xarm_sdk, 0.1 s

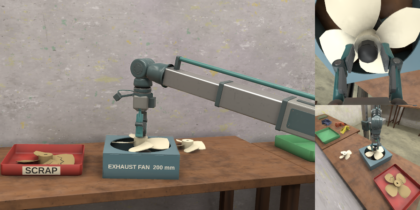R 549 -652 134, 0 0 -100, -54 -84 0, 46. Base. Camera 1110 935 524, -36 -92 -17, -93 36 4
arm.set_servo_cartesian([548.7, -651.5, 134.3, -180.0, -0.1, -32.8])
arm.set_gripper_position(405)
base.move(0.0, 0.0, 0.0)

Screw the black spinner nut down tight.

arm.set_servo_cartesian([548.7, -651.5, 134.3, -180.0, -0.1, 0.7])
base.move(-0.2, 0.0, 0.0)
